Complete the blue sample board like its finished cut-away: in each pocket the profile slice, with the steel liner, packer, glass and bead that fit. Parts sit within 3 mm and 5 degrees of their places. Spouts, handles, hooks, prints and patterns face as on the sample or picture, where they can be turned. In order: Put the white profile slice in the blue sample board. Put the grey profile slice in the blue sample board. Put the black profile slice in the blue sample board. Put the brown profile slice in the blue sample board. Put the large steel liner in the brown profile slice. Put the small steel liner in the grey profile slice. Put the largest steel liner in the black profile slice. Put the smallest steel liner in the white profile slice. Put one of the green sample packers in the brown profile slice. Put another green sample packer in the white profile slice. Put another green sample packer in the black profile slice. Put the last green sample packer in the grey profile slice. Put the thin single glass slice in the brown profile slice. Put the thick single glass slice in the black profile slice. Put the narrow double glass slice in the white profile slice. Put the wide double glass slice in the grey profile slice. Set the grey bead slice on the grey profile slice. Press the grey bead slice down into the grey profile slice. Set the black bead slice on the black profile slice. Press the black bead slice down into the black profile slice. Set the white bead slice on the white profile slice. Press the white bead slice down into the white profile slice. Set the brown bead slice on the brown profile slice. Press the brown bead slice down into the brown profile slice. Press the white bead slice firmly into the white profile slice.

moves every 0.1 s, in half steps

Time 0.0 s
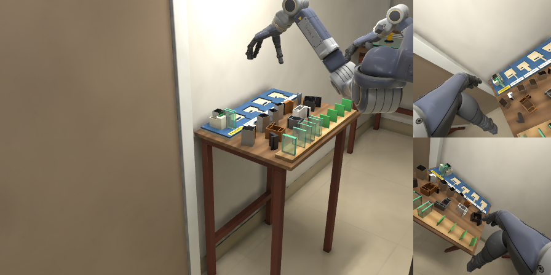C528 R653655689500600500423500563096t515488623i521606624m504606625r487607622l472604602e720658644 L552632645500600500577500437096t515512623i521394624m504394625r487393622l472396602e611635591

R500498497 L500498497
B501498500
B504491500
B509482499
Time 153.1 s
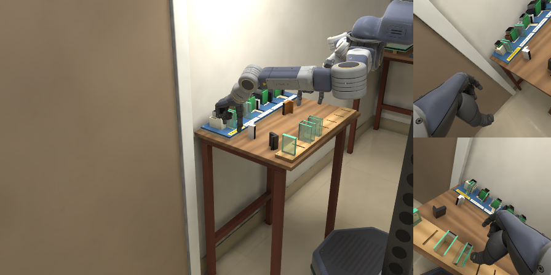C528 R598683662493599488419501559045t515505624i515588626m507543574r490540566l479539559e643647730 L517678599498600499558500419043t515493625i515414625m506457574r490460566l479461559e596615538

R448506412497504503500 L492504446503504497500e507526493
R448508412496504504500 L496506466
R450510411496504504500e458496414 L501504483499502499500
R450512411496504504500e464490412
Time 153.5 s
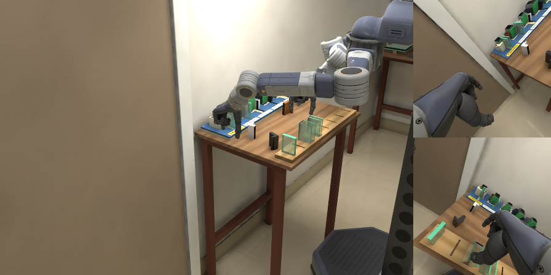C528 R586685643491599486421501561045t515505624i515588626m507543574r490540566l479539559e631646711 L516679592500600500556500417043t515493625i515414625m506457574r490460566l479461559e598619537

R450514411496506504500e470490409 L503498500500500500500
R449518414497506505500e478494410
R455522422e486496419
R465524440497502503500e494498436
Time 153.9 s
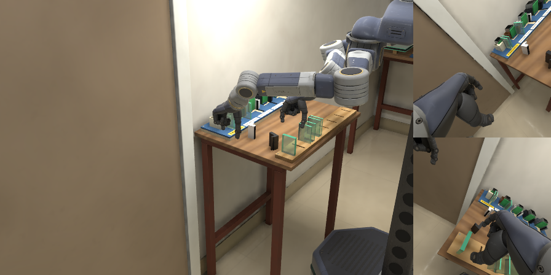C528 R575690625488598485423501564045t515505624i515588626m507543574r490540566l479539559e626645692 L516679592500600500557500418043t515493625i515414625m506457574r490460566l479461559e598619537

R478522461497502503500e498500456
R488518481
R497512494
hold
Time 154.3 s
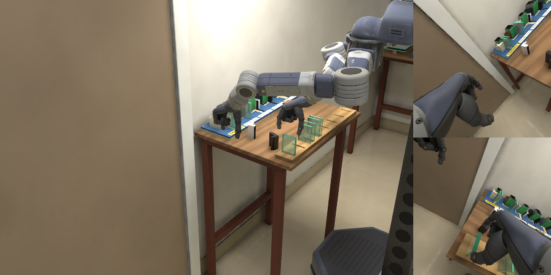C528 R572694621487598484424501565045t515505624i515588626m507543574r490540566l479539559e626645685 L516679592500600500557500418043t515493625i515414625m506457574r490460566l479461559e598619537

R503500500
L503498500
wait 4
R504498502 L505498503
hold
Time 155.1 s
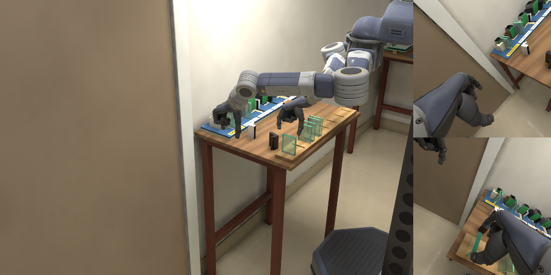C528 R572694621487598484424501565045t515505624i515588626m507543574r490540566l479539559e626645686 L516679593500600500557500418043t515493625i515414625m506457574r490460566l479461559e598619537

L504498502
hold
hold
R507514502
R510526502500502503500t500502500
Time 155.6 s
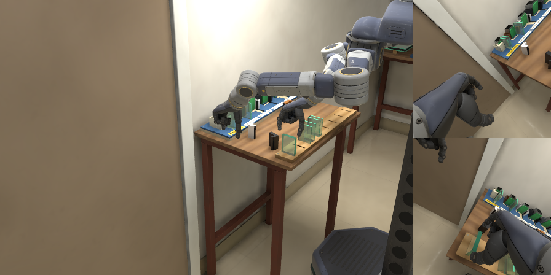C528 R573696621487598484424500565045t515505624i515588626m507543574r490540566l479539559e626646686 L516679593500600500557500418043t515493625i515414625m506457574r490460566l479461559e598619537

R507528502t501506500i501496500r500500499
R504524499t500504500i500497500r500500501
R503516500t500505500i500496500r500500501
R503510500t500504500i500495500r500500501
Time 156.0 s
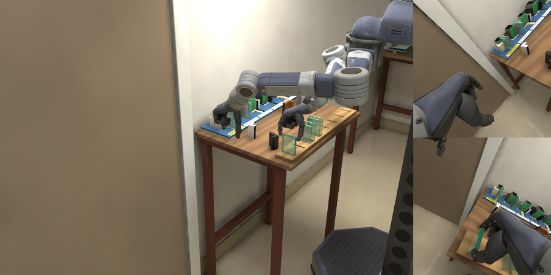C528 R573700621486598484424500565038t515510624i515585626m507543574r490540567l479539559e627649685 L516679593500600500557500418043t515493625i515414625m506457574r490460566l479461559e598619537

Rt500504500
Rt500503500i500496500r500500499
Rt500498500i500495500
Rt500503500
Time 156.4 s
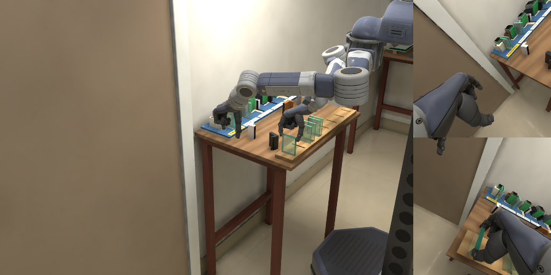C528 R573701621486598484424500565035t515511624i515580626m507543574r490540566l479539559e628649685 L516679593500600500557500418043t515493625i515414625m506457574r490460566l479461559e598619537

Rt501515498i502485498m500500498r500500498l500501498
Rt502527495i503477495m500500497r500500497l501500497
R503494500t502530494i503473494m500500497
R503474503t502531493i502471493m500500497r500500497l501501497
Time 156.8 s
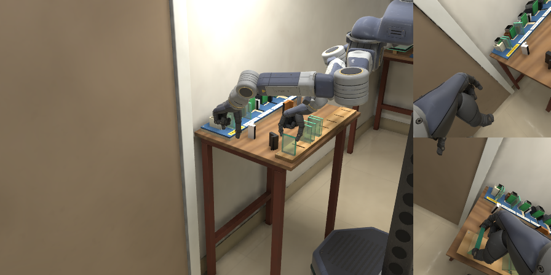C528 R573700621486598484424500565032t515514624i516579625m507543571r490540563l479539557e628649685 L516679593500600500557500418043t515493625i515414625m506457574r490460566l479461559e598619537

R502450511501500499500i502471493m500500497r500500497l501500498e490474509
R502432536503500497500m500500497l500500498e487466528
R501424561506500497500m500500497r500500497l500500498
R500434581507500496500
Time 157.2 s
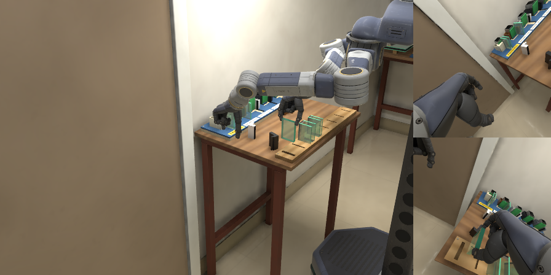C528 R573686630488598487424499565032t515514624i514579625m507543567r490540560l479539554e626643692 L516679593500600500557500418043t515493625i515414625m506457574r490460566l479461559e598619537

R499448592506500495500m500500497r500501497l500501498
R499462598506500495500e510482577
R499470600507500496500e516484577
R499476603507500496500m500501498r500501498l500501499e521488575
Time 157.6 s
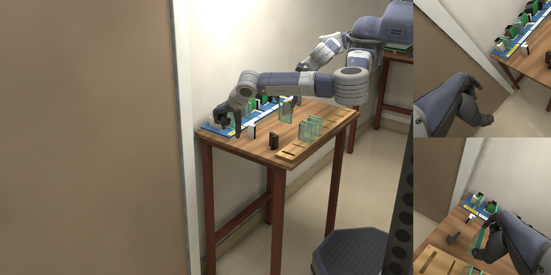C528 R572678652491599492424499565032t515514624i514579625m507543565r490541558l479540552e628640708 L516679593500600500557500418043t515493625i515414625m506457574r490460566l479461559e598619537

R499480603506500495500e527492575
R499486603504500496500e532492571
R497488605506500497500m500501499r499501499l500501499e535490568
R497492605507500496500
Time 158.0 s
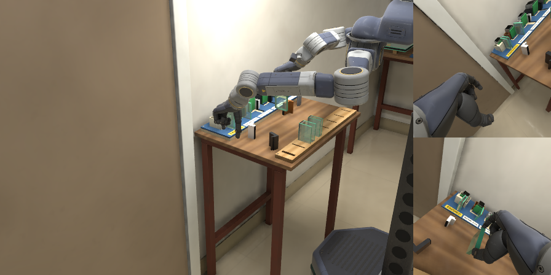C528 R571676675494600496424498565032t515514624i514579625m507545563r490542556l478542551e635638724 L516679593500600500557500418043t515493625i515414625m506457574r490460566l479461559e598619537

R500496605506500495500
R499500603506500495500
R500504605507500496500e544494552
R499508603506500497500e546494548
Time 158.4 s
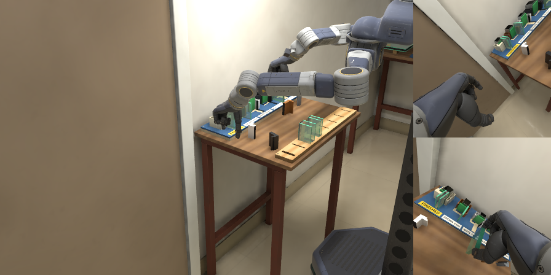C528 R571677698498600500424498565033t515514624i514579625m507545563r490542556l478542551e644638737 L516679593500600500557500418043t515493625i515414625m506457574r490460566l479461559e598619537

R497510605506500497500e546498542
R499516603507500496500e543500536
R500522602507500496500e541504531
R499530598506500497500e538508525
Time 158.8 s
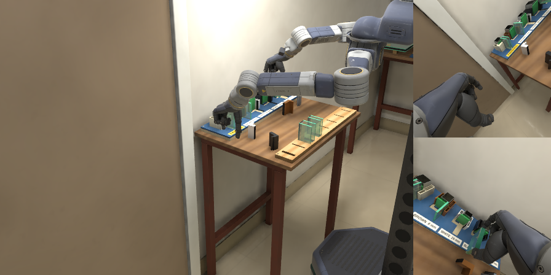C528 R570681721501600505424498565032t515514624i514579625m507545563r490542556l478542551e654638745 L516679593500600500557500418043t515493625i515414625m506457574r490460566l479461559e598619537

R498540591506500497500e533510519
R499546568506500497500
R502542544
R503532521501500499500
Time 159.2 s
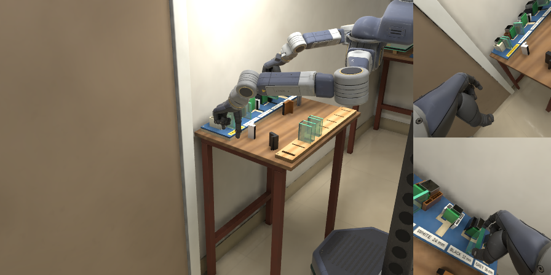C528 R569691734503600507423497564032t515514624i514579625m507545563r490542556l478542551e660641748 L516679593500600500557500418043t515493625i515414625m506457574r490460566l479461559e598619537

R502520509t501530493i504471493r500501500
R501508501503500500500
hold
R503498500
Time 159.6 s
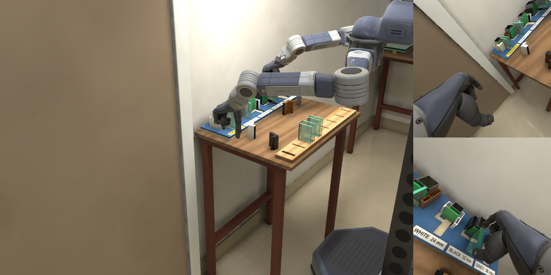C528 R569693735503600509423497564032t514514624i515579625m507545563r490543556l478542551e660642747 L516679593500600500557500418043t515493625i515414625m506457574r490460566l479461559e598619537

hold
hold
R500506506503502497500
R497514511505504493500
R497516511505504493500
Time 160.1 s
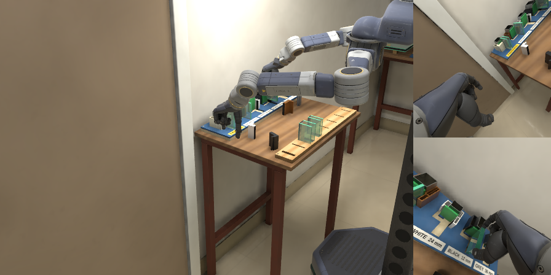C528 R569695736506599510424498565032t514514624i515579625m507545563r490543556l478542551e658642746 L516679593500600500557500418043t515493625i515414625m506457574r490460566l479461559e598619537

R500514508
R503512506
R504508504
R504504502
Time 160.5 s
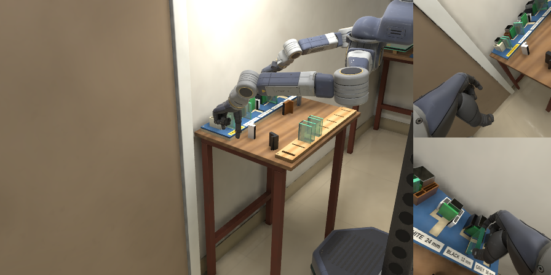C528 R568698738507599511425498566032t514514624i515579625m507545563r490543556l478542551e658643745 L516679593500600500557500418043t515493625i515414625m506457574r490460566l479461559e598619537

R503502500
R501502499501502501500
R500500497
R501500499497502503500e497496500
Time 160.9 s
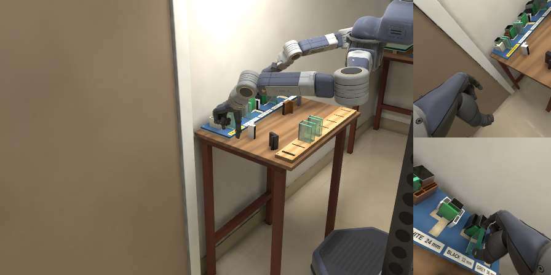C528 R568699737507599512425497567032t514514624i515579625m507545563r490543556l478542551e658644745 L516679593500600500557500418043t515493625i515414625m506457574r490460566l479461559e598619537

R504498502493502507500
R511496509485502513500
R516496515479500519500
R520496520476498521500
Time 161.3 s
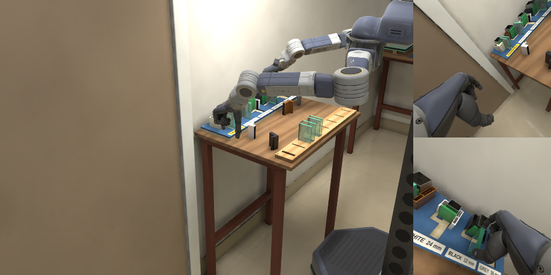C528 R569699739498600501426498568032t514514624i515579625m507545563r490543556l478542551e664646748 L516679593500600500557500418043t515493625i515414625m506457574r490460566l479461559e598619537

R520498520475498523500
R518500517476498521500e559524512
R513500515479498516500
R508502509487498506500t503530493
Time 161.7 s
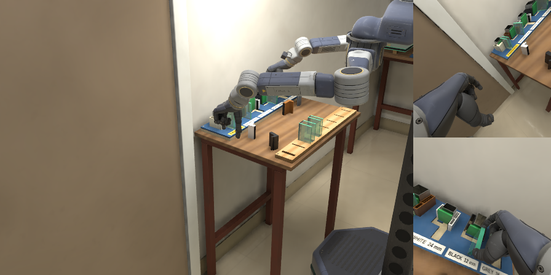C528 R572699742484597484426499567032t514514624i515579625m507545563r490543556l478542551e677651751 L516679593500600500557500418043t515493625i515414625m506457574r490460566l479461559e598619537

R504504504494498500500
hold
hold
hold
Rt503523496i502478496
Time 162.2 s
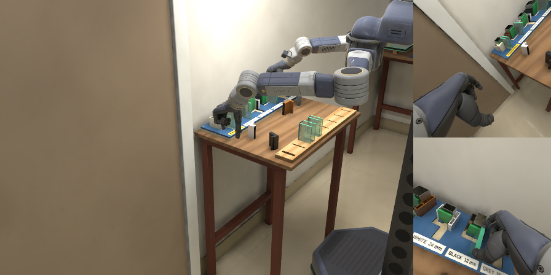C528 R572699742484597482425500566032t514514624i515579625m507545563r490543556l478542551e678652751 L516679593500600500557500418043t515493625i515414625m506457574r490460566l479461559e598619537

R503498500t501508499i501492499
Rt500499500i500501500
Rt499498500i500502500
Rt500497500i500503500
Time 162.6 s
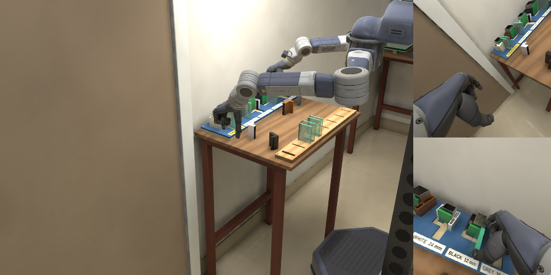C528 R572699742484597482425500566036t514512624i515581625m507545563r490543556l478542551e678652751 L516679593500600500557500418043t515493625i515414625m506457574r490460566l479461559e598619537

Rt500496500i500504500
Rt500493500i500507500m500499505r500498503l500498504
Rt501495500i500504500m500498507r500498507l500499503
Rt501498500m500499508r500499505l501498506
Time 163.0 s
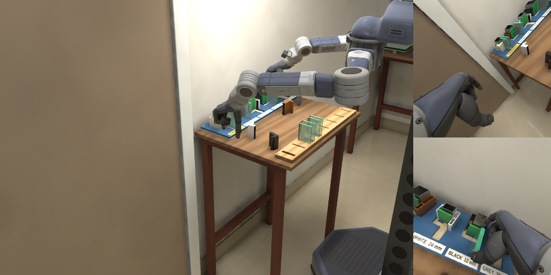C528 R572699742484597482425500566044t514506624i515587625m507543568r490541560l478541554e678652751 L516679593500600500557500418043t515493625i515414625m506457574r490460566l479461559e598619537

R504496499500498500500m500500506r500500503
R506482495500494500500m499500505r500500502l500500503
R508466488501490499500t500505500i500496500r500499504l500499503
R513462470503480497500t500512500i500488500r500499504
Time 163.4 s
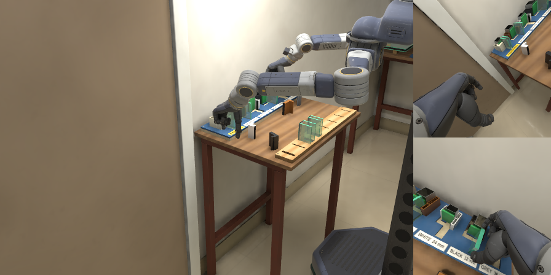C528 R573695740486597482421500562040t515508624i515585625m506543574r490540564l478539558e678650751 L516679593500600500557500418043t515493625i515414625m506457574r490460566l479461559e598619537

R521468452504470496500i500488500m500500501e505478512
R526476439507466496500t500511500i500490500e507480510
R528482435507464496500t501505499i501494499m501500500e503486506
R528488435506464497500t500499500i500497500e501490504
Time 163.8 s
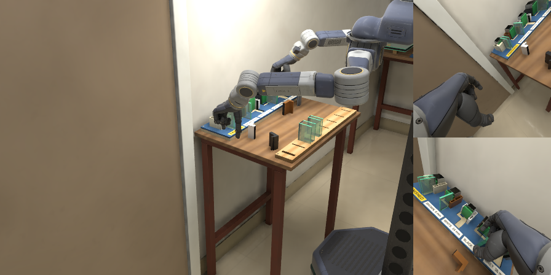C528 R578690727494599484408500539022t515520624i515573625m506543574r490540566l478539559e679646753 L516679593500600500557500418043t515493625i515414625m506457574r490460566l479461559e598619537

R526490436506466497500t500498500i500499500e501490504
R528492435506466497500t500509499i501490499m500500499r500500499l501501499e497490503
R526492433507464499500t500502500i500499500m499500500r500501500l501500500e494490503
R526494433507464499500t500508499i500493499r500500499
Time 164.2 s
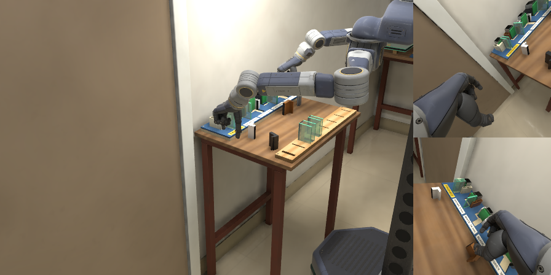C528 R583688713498599489401500514017t515523624i516568625m506543574r490540566l479539559e679644754 L516679593500600500557500418043t515493625i515414625m506457574r490460566l479461559e598619537

R529496434507466499500t500497501i499505501r500500501l500500501
R529496434507466499500
R528496435507466502500
R528498435507466502500e483488499
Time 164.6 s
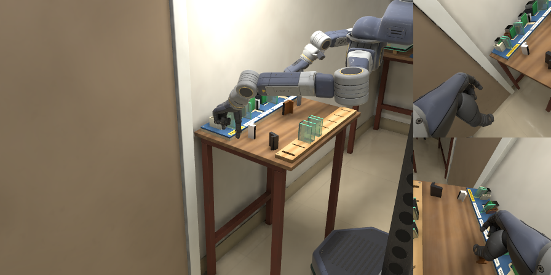C528 R589688699500600494401500488021t515521625i515572626m506543574r490540566l479539560e677643754 L516679593500600500557500418043t515493625i515414625m506457574r490460566l479461559e598619537

R529500434507466502500
R528500432507466502500
R529502434507466502500
R529502434507464502500
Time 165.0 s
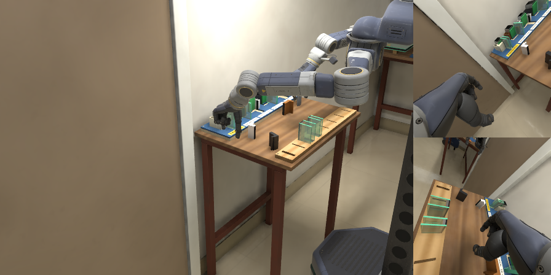C528 R595688684500600500407500463021t515521625i515572626m506543574r490540566l479539560e672642753 L516679593500600500557500418043t515493625i515414625m506457574r490460566l479461559e598619537

R529502434505464503500e471492491
R529506434505466503500e469492490
R530508435505466503500e468498486
R529510436505466506500e467498484
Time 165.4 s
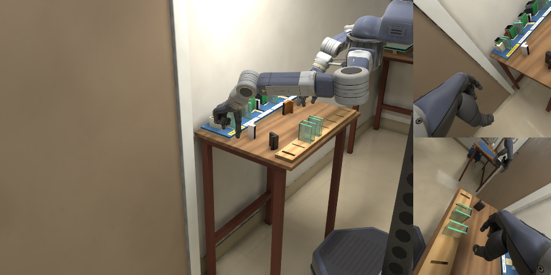C528 R600690670497600505420500440021t515521625i515572626m506543574r490540566l479539560e665640750 L516679593500600500557500418043t515493625i515414625m506457574r490460566l479461559e598619537

R529512439505466506500e468502483
R524512449504472504500e473504484
R519516461503478503500
R513514478501486501500
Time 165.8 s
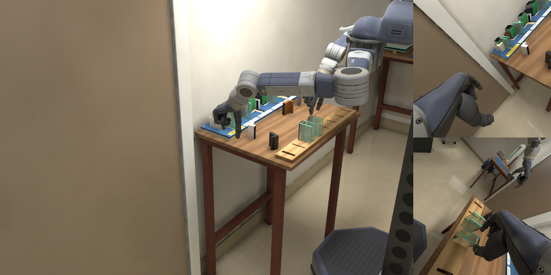C528 R604693660492599507434500425021t515521625i515572626m506543574r490540566l479539560e659641747 L516679593500600500557500418043t515493625i515414625m506457574r490460566l479461559e598619537

R506510492501492501500
R503506497
hold
hold
R503498500
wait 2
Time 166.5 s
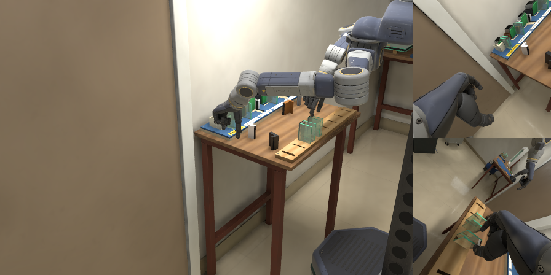C528 R604694659492599507435500424021t515521625i515572626m506543574r490540566l479539560e659642746 L516679593500600500557500418043t515493625i515414625m506457574r490460566l479461559e598619537

R506516500499500501500
R507532502497498500500t500502500i500499500
R505538503
R504534502500500500500t500506500i500495500
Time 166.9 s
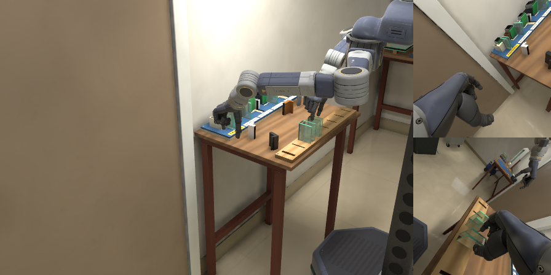C528 R605700659492600506436500423020t515522625i515571626m506543574r490540566l479539560e661645746 L516679593500600500557500418043t515493625i515414625m506457574r490460566l479461559e598619537

R503522500t500506500i500494500
R503510500i500494500
R503504500t500505500i500494500
Rt499505500i500494500
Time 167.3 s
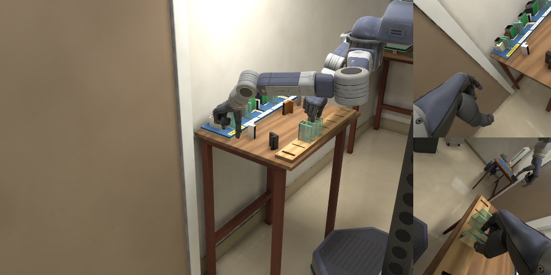C528 R605703659492599506436500423011t515528625i515566626m506543574r490540566l479539560e662647746 L516679593500600500557500418043t515493625i515414625m506457574r490460566l479461559e598619537

Rt500502500i500498500
Rt501505498i501493498r500500499l500500499
Rt501511496i502487495m500500497r500500497l500500497
Rt502516495i503483494l501500497
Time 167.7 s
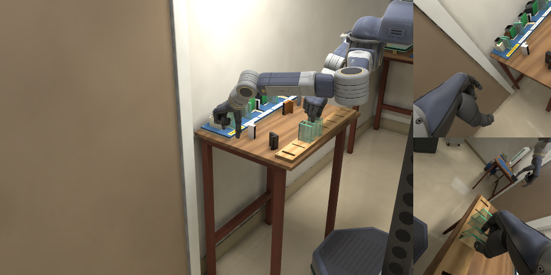C528 R605703659492599506436500423009t515529624i516563626m506543573r490540565l478539559e662647746 L516679593500600500557500418043t515493625i515414625m506457574r490460566l479461559e598619537

Rr500500497
Rt501517495i502485495m500500497r500500497l501501497
R497490505m500500497
R488474516501500499500r500500497
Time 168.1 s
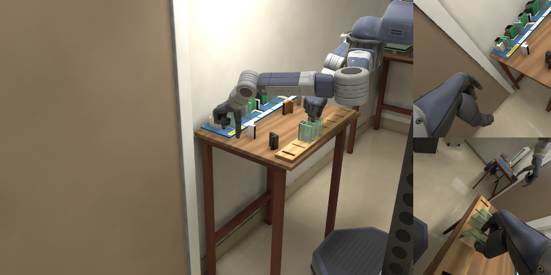C528 R605703660492599506436500423009t515529624i516563625m506543569r490540562l479540555e661647746 L516679593500600500557500418043t515493625i515414625m506457574r490460566l479461559e598619537

R470464535504500499500m500500497r500500497l500500498e488454511
R450464553506500497500
R437470565506500497500m500500497r500501497l500500498
R434478570506500497500
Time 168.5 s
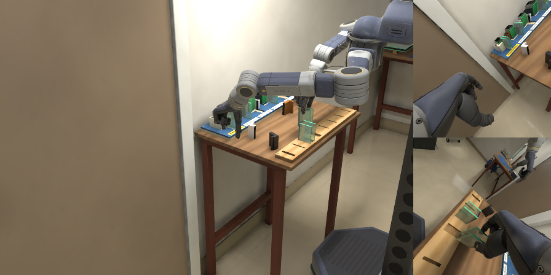C528 R594696670494599510436504424009t515529624i515563625m506544566r490540559l479540553e660637748 L516679593500600500557500418043t515493625i515414625m506457574r490460566l479461559e598619537

R434482570506500497500t502516495m500500497l500501498
R434486570506500497500e482478495
R432490571507500496500m500501498r500501499e479482492
R432492571507500496500e478492487
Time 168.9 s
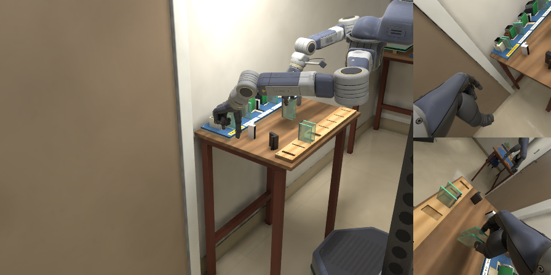C528 R579693686497599514436509424009t516529624i515563625m506544564r490541557l478541551e657633748 L516679593500600500557500418043t515493625i515414625m506457574r490460566l479461559e598619537

R432494571506500497500e474496483
R434496570506500497500m500501499r499501499l500501500e471496480
R435500572507500499500e463496474
R432502571507500499500e457496466
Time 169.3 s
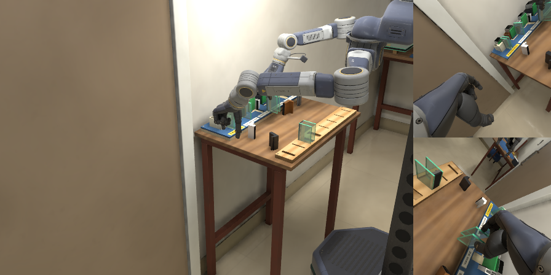C528 R564693702500598519436514424009t516529624i515563625m506545562r490542556l478542551e650632744 L516679593500600500557500418043t515493625i515414625m506457574r490460566l479461559e598619537

R440502565506500497500
R452504551506500497500
R468506537
R483506523503502500500
